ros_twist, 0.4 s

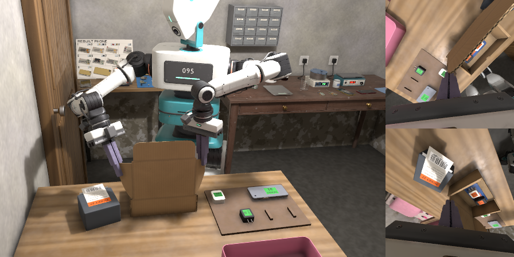R 561 -169 159, 29 44 -85, -86 51 -3, 2. L 485 105 192, -4 5 -100, -43 -90 -3, 2. Base. Camera 1541 173 818, -90 -9 -43, -12 99 4

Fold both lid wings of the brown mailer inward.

right_twist: {linear: {x: -0.042, y: 0.036, z: -0.013}, angular: {x: 0.12, y: -0.16, z: -0.93}}
right_gripper: {position: 0.000}
left_twist: {linear: {x: -0.018, y: -0.045, z: -0.009}, angular: {x: -0.01, y: -0.20, z: 0.93}}
left_gripper: {position: 0.000}
cmd_vel: {linear: {x: 0.000, y: 0.000}, angular: {z: 0.000}}
